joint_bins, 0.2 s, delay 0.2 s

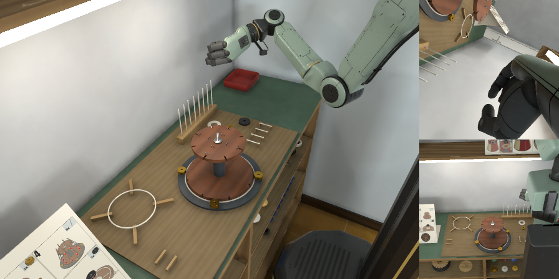R joints 27 14 102 73 -88 -143, 666 -35 307, 92 25 -29, -27 96 -3, 5, tips 22 39 128, 24 74 131, 8 53 90, -14 48 80. Torso joints 799. Base. Camera 105 840 779, 42 -65 -63, -86 -51 -5

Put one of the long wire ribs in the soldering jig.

135 150 90 139 112 106 11 128 128 128 128 128 128 128 128 128 128 128 128 128 128 128 128
